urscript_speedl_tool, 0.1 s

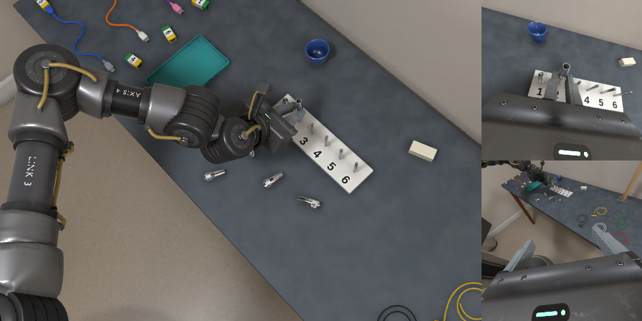R 40 715 -291, 0 50 86, 100 -5 3, 110. L -4 961 456, 58 62 53, 68 1 -74, 15. Camera 1038, -11 93 34, 99 12 0

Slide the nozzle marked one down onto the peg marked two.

speedl(in_tool([0.000, 0.000, 0.000, 0.00, 0.00, 0.00]), a=5) # right
rq_move(0) # right
speedl(in_tool([-0.023, 0.004, 0.016, 0.00, 0.00, 0.00]), a=5) # left
rq_move(234) # left
